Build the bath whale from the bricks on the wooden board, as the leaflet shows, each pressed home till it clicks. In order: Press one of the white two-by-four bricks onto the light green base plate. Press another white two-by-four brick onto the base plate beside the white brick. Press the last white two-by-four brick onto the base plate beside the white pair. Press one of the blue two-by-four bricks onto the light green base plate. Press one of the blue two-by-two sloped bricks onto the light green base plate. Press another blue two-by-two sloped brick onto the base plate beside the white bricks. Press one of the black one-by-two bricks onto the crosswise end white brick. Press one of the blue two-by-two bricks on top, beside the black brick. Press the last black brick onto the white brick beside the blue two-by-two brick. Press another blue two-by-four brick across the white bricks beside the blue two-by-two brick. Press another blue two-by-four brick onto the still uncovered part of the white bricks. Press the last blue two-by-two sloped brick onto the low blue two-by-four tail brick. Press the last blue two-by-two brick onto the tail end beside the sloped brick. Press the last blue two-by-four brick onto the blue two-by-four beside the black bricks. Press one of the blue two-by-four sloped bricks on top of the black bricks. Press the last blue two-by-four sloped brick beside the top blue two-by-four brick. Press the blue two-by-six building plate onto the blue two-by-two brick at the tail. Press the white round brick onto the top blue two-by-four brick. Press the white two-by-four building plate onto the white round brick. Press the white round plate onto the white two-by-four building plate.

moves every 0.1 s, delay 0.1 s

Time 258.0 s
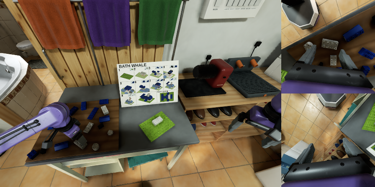C545 R596609293500600500418500557094e631585224 L417649309501600500413501549077e364591244

L498508499
hold
hold
hold
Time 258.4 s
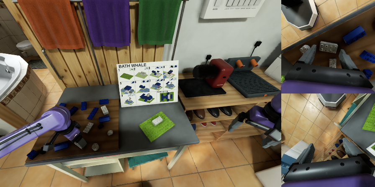C545 R596609293500600500418500557094e631585223 L416653308500600500413500549077e364591243

L499505500
L499510500
L499515500
L500517500e500502501
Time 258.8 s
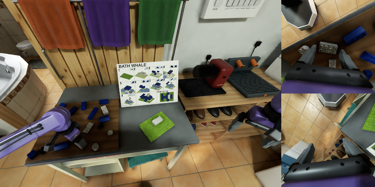C545 R596609293500600500418500557094e631585223 L415655308500600500413500549077e363591243

L500516500e500502501
L500513500e500501501
Le500500501
hold
